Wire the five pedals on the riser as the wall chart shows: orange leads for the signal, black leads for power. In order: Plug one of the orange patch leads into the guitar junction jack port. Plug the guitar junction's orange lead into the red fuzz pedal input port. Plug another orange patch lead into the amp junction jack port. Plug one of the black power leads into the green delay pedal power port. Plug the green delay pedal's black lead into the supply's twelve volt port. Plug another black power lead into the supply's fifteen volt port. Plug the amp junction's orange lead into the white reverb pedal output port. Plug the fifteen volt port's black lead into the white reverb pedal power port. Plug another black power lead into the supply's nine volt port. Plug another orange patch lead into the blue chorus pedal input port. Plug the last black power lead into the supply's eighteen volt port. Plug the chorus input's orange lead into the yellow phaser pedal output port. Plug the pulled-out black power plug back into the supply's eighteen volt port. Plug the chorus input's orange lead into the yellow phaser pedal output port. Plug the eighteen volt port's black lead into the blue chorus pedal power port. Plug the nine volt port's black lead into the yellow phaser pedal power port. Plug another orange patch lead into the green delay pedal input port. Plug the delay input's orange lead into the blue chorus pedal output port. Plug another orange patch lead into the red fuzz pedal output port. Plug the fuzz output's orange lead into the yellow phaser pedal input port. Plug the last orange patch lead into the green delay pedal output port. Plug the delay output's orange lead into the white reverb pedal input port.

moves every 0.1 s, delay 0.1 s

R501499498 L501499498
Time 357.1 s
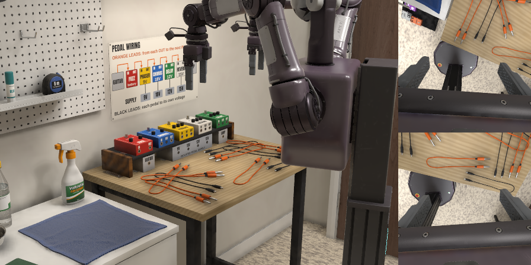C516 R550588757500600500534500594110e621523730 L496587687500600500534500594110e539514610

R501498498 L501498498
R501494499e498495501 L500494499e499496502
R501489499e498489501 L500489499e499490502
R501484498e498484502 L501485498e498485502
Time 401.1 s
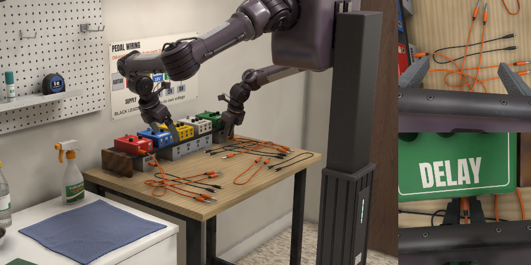C516 R527675834477595520564500577023e616582804 L471638718537588529562500422110e486560639

hold
R502494500
R503487499
R503476499
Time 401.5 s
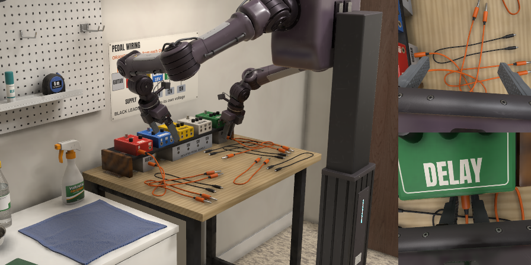C516 R527672833477595520564500577020e617582804 L471638718537588529562500422110e486560639

R502465499500500500503
R500455497501496500500
R498450494502491500500
R493454488504481500500
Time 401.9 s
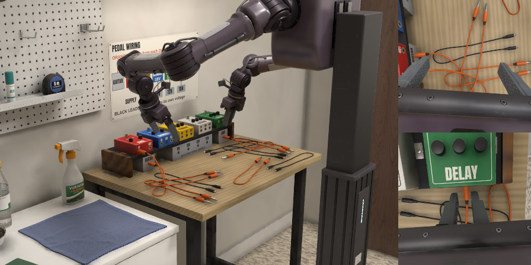C516 R527653832475595520559498581020e621579807 L471638718537588529562500422110e486560639

R488464482506471501500
R485477477507464503500
R484488474508460504500e503489509
R483496473508458505500
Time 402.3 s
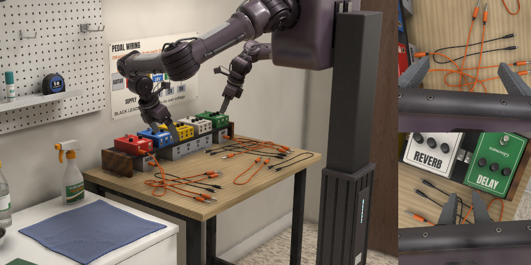C516 R520642823462592514510489599023e623574812 L471638718537588529562500422110e486560639

R483502472507459507500
R484512472505461508500
R486523473503463508500
R489535479502471506500
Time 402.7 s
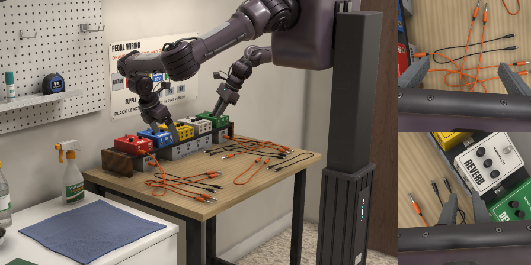C516 R513648810450586494454479586023e622574812 L471638718537588529562500422110e486560639

R494542486502480505500
R498537492501489503500
R501526497500496501500
R501513499
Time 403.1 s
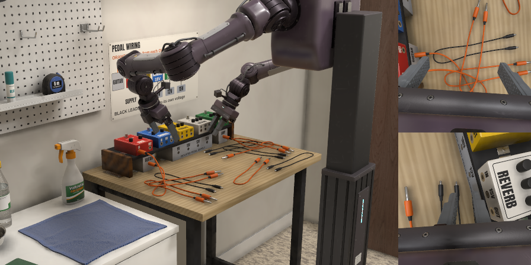C516 R510664806448584485439476575023e617578808 L471638718537588529562500422110e486560639

hold
hold
hold
R500504499501501499497
R499509497503501498500
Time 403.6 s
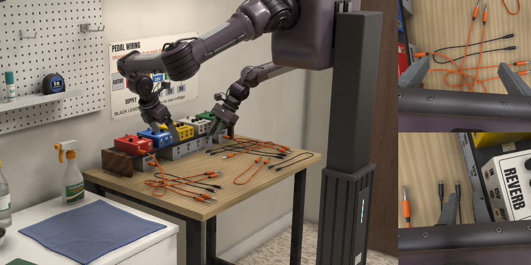C516 R510665806448584485439476575023e616579808 L471638718537588529562500422110e486560639

R498514495505501497500
R497519495506501497500
R498521496505501498500
R500518497
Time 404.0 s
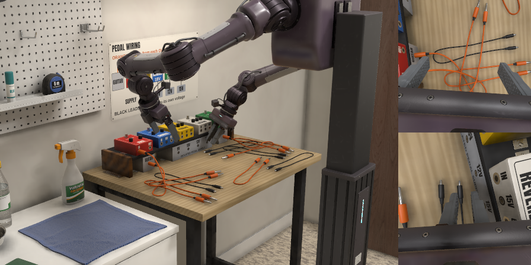C516 R509673804452587492439473574020e611581805 L471638718537588529562500422110e486560639

R501514499501500499500
R501509499
R502504498499500498500
R505501495496501495500
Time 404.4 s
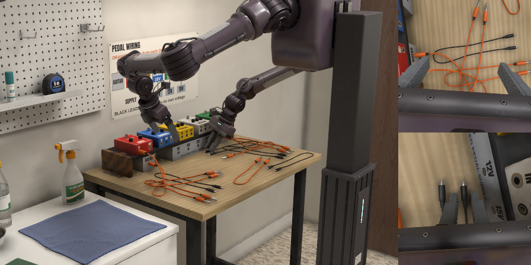C516 R509679804453588493438473574020e609583803 L471638718537588529562500422110e486560639

R507501492495501492500
R507501491496501489500
R506501491497501489500
R505501494498501492500
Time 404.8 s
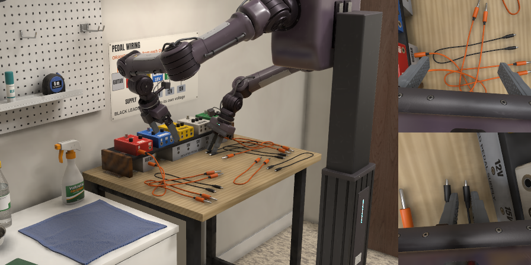C516 R511679800465593488437486576020e602582802 L471638718537588529562500422110e486560639

R504500497499500495500
hold
hold
hold
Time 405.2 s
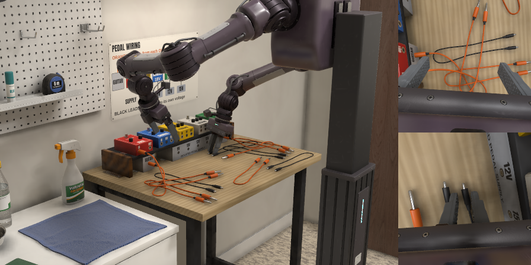C516 R512680799471595487436492577020e600582801 L471638718537588529562500422110e486560639

hold
hold
hold
R502499501
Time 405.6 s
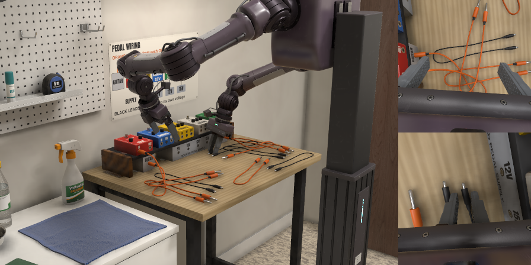C516 R512680799471595487436492577020e600582801 L471638718537588529562500422110e486560639

hold
hold
hold
hold
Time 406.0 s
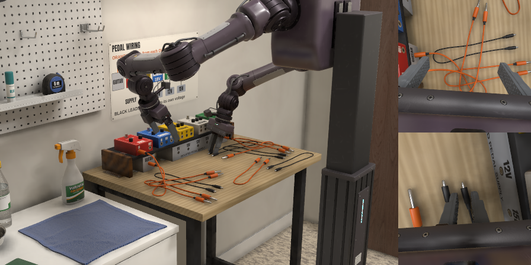C516 R512680800471595487436492577020e600582801 L471638718537588529562500422110e486560639

R501499500500500500480
hold
hold
hold
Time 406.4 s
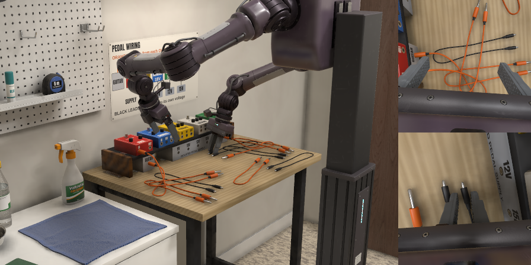C516 R512680800472595487436492577011e600582801 L471638718537588529562500422110e486560639

hold
hold
hold
hold
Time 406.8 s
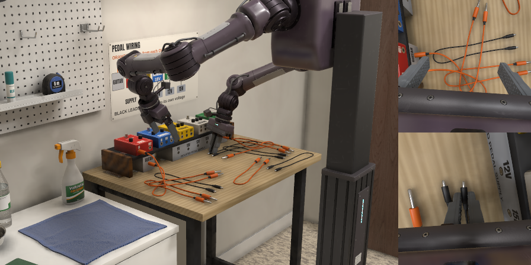C516 R512680800471595487436492577010e600582801 L471638718537588529562500422110e486560639

R502494500500501501500
R503488502500504501500
R507480509499512500500
R512474516498521499500
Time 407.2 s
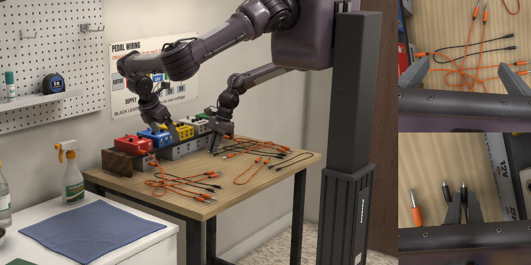C516 R512676800470595488441491580010e605581803 L471638718537588529562500422110e486560639

R517472523498530499500e526497509
R520473528497538500500e529498507
R522474531497542501500
R523476532497543501500
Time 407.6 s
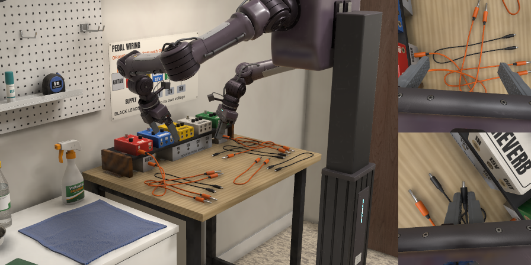C516 R520664811468595500487495599010e619581806 L471638718537588529562500422110e486560639

R522479532498542501500
R520483530498540501500
R515492526498534501500
R510502521499525501500
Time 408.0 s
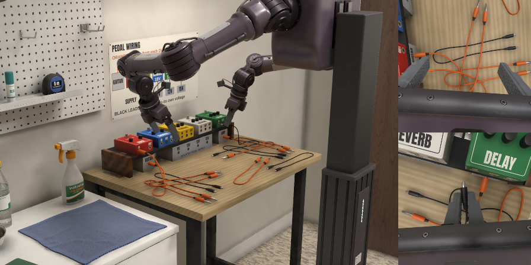C516 R529656825472594517548499588010e625582805 L471638718537588529562500422110e486560639

R504507513500514501500
R501507506500506500500
R501504502
R501501500
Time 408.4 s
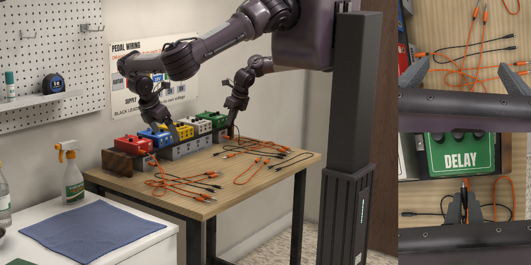C516 R530658831475594521564500577010e625583804 L471638718537588529562500422110e486560639

hold
hold
hold
hold
R501499499
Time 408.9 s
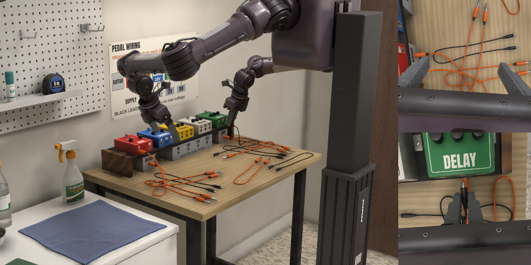C516 R530659830475594521563500577010e625583804 L471638718537588529562500422110e486560639

hold
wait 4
R499500501
R497499502499500500500
R496499503
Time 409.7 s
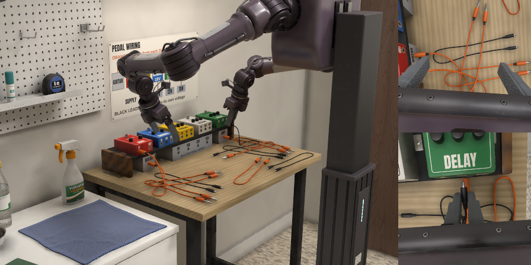C516 R530659831475595521563500577010e624583804 L471638718537588529562500422110e486560639

R496499503
R496499504
R495498504
R494498505501501501500
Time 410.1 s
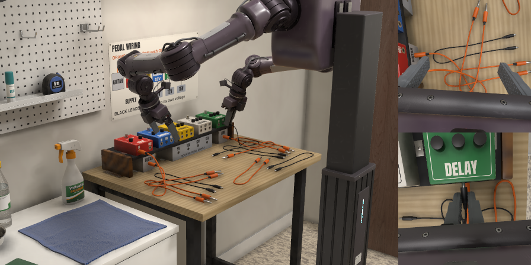C516 R528659832475595520563500577010e621583804 L471637718537588529562500422110e486560639

R493498506
R492498507501500502500
R491498508
R491498508
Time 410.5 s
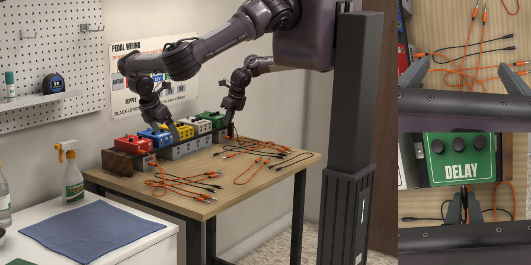C516 R527659832476595520563500578010e619583804 L471637718537588529562500422110e486560639

R490498508
hold
R494498505
R496498503
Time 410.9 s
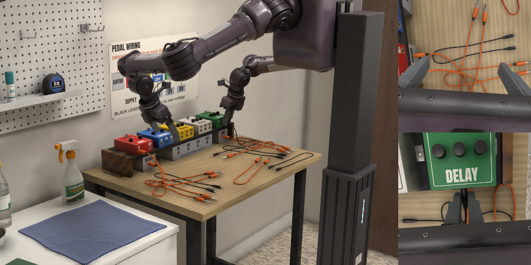C516 R527659833476595520563500577010e618583804 L471637718537588529562500422110e486560640

R499499501
R500499500
R502499498500500501500
hold
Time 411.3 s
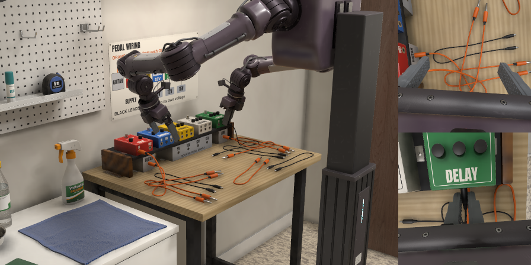C516 R527659833475595520564500577010e620583804 L471638718537588529562500422110e486560639

hold
hold
hold
R502499498500500501510
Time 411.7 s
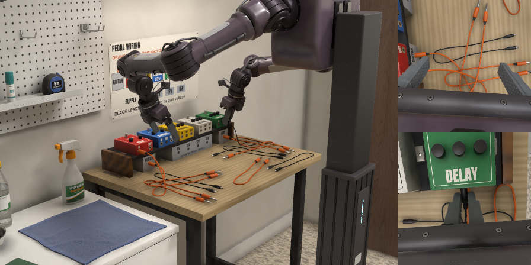C516 R527659833475595520564500577010e621583804 L471638718537588529562500422110e486560639

R502499498500500501508
hold
hold
hold
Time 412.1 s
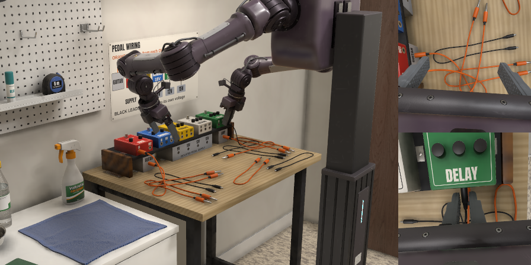C516 R527659833474594520564501577020e621583804 L471638718537588529562500422110e486560639

R501495500
R501490498500497499500
R499485492500491500500
R497484484500483500505e499493507
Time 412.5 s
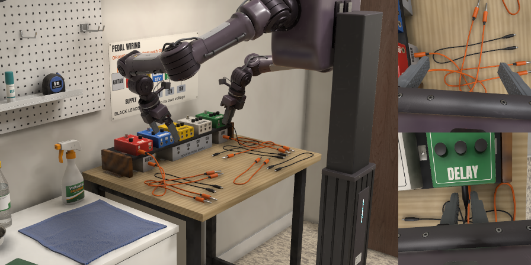C516 R527656832474595519561500580018e622582804 L471638718537588529562500422110e486560639

R494490475500472500500
R491498468500464500500
R491507465500460499500
R490513464500458500500
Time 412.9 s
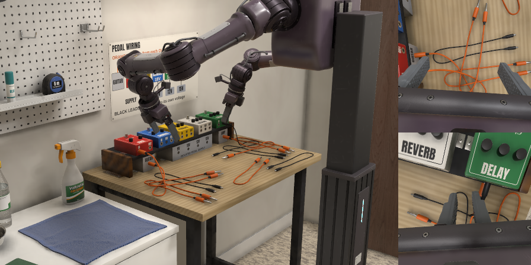C516 R523653820468595506519500598023e620580807 L471638718537588529562500422110e486560639

R491517463500457500500
R492519463500458500500
R493518465500460500500
R494517469500464500500
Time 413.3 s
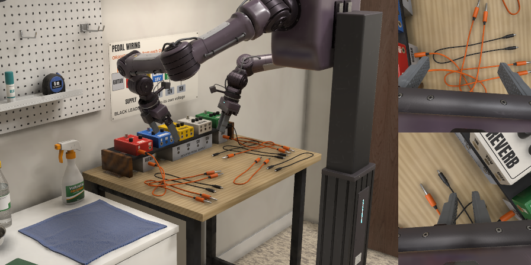C516 R519661804472595486455500589023e610579806 L471638718537588529562500422110e486560639

R496512478500474500500
R498507486500483500500
R500503493501492500500
hold
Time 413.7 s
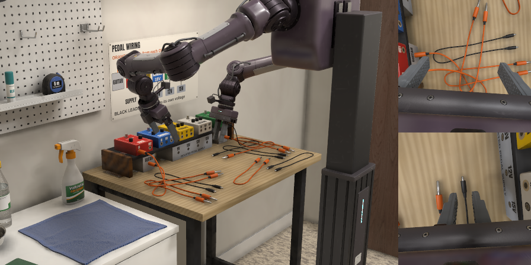C516 R517666795479595477427500568023e603579805 L471638718537588529562500422110e486559639

R502499500500500500500
hold
R501501500
R500509499
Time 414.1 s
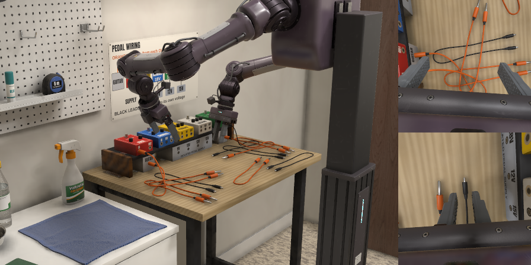C516 R517666795479595477426500568023e603579805 L471638718537588529562500422110e486559639

R499517498
R499523497
R499526497500500500500
R500521499
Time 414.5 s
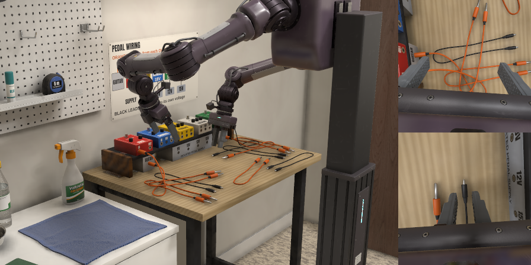C516 R516675794479595477426500568023e599581801 L471638718537588529562500422110e486560639

R501512500
hold
hold
R501499500500500500477
